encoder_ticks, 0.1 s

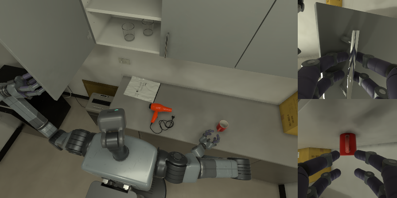R joints 48 71 -123 91 -34 -69 67, 516 -558 917, 77 -53 -36, 57 82 0, 29, tips 22 -24 175, 22 24 176, -22 24 176, -22 -24 176. L joints 5 41 70 104 -44 105 62, 295 484 1632, 49 -87 11, 87 49 -4, 10, tips 22 23 174, 22 -7 173, -22 -15 173, -22 12 173. Torso joints 886. Camera -90 -166 2297, 51 14 -85, 24 -97 -2
2595,2851,653,3080,1660,1260,2810,29,22,-24,175,22,24,176,-22,24,176,-22,-24,176,2105,2509,2844,3231,1544,3237,2751,10,22,23,174,22,-7,173,-22,-15,173,-22,12,173,886

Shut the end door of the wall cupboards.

2595,2851,653,3079,1660,1260,2810,29,22,-24,175,22,24,176,-22,25,176,-22,-25,176,2105,2509,2844,3231,1544,3237,2751,0,22,6,168,22,13,162,-22,7,163,-22,-10,162,886
